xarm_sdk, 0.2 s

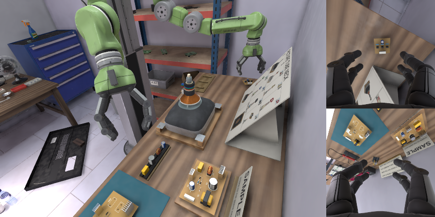R 486 -492 289, 43 -31 -85, 59 81 0, 60, tips 18 -38 147, 18 38 147, -18 38 147, -18 -38 147. L 566 323 96, 5 0 -100, 87 48 5, 88, tips 18 52 146, 18 -52 147, -18 -52 147, -18 52 146. Base. Camera 759 -658 557, -55 59 -59, 79 60 -13
right.set_servo_cartesian([485.7, -491.7, 289.0, 179.9, 32.3, 143.8])
right.set_gripper_position(402)
right.move_thumb(18.4, -37.8, 147.1)
right.move_index(18.4, 37.8, 146.7)
right.move_middle(-18.4, 37.9, 146.7)
right.move_ring(-18.4, -37.9, 146.7)
left.set_servo_cartesian([565.8, 323.4, 96.1, 177.3, 1.3, 118.9])
left.set_gripper_position(595)
left.move_thumb(18.3, 52.1, 146.4)
left.move_index(18.4, -52.2, 146.6)
left.move_middle(-18.4, -52.0, 146.6)
left.move_ring(-18.4, 51.7, 146.4)
base.move(0.0, 0.0, 0.0)

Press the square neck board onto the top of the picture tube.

right.set_servo_cartesian([485.5, -491.6, 289.0, 179.9, 32.3, 143.8])
right.set_gripper_position(400)
right.move_index(18.4, 37.5, 147.1)
right.move_middle(-18.4, 37.6, 146.6)
right.move_ring(-18.4, -37.6, 146.6)
left.set_servo_cartesian([570.0, 336.0, 78.1, 179.8, 0.2, 122.0])
left.set_gripper_position(599)
left.move_thumb(18.3, 52.7, 146.3)
left.move_index(18.4, -52.5, 146.6)
left.move_middle(-18.4, -51.9, 146.4)
left.move_ring(-18.4, 52.8, 146.3)
base.move(0.1, 0.0, 0.0)
